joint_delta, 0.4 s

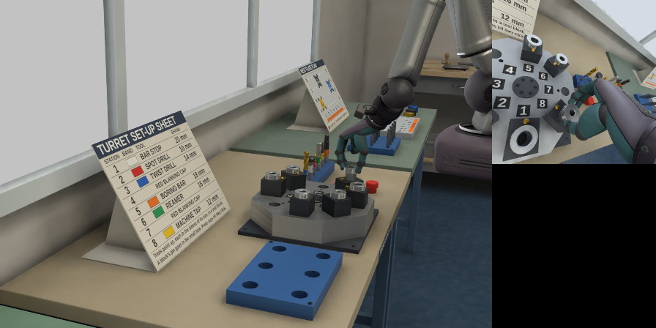R joints -23 23 20 139 87 -39 -33, 354 141 144, 0 0 -100, 94 -34 0, 29, tips 15 25 124, 24 68 125, 6 70 125, -10 42 56, -22 42 51. Torso joints 741. Base. Camera -185 1636 590, 48 -83 -27, -86 -50 2

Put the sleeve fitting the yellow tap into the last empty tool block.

R495528495498464492540486t502527491i498488496m500486495r500500500l501500500
